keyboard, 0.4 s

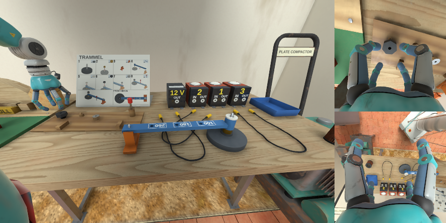R 420 -138 31, 0 100 0, -81 0 59, 126, tips 0 -73 123, 72 0 123, 0 72 123, -72 0 123. L -481 203 442, 0 100 -1, 50 0 87, 56, tips 0 34 123, 34 0 123, 0 -35 123, -34 0 123. Base. Head 36 28. Camera 278, 0 47 88, 100 0 0

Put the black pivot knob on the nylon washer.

L> a2 f35 w2 e7 x1
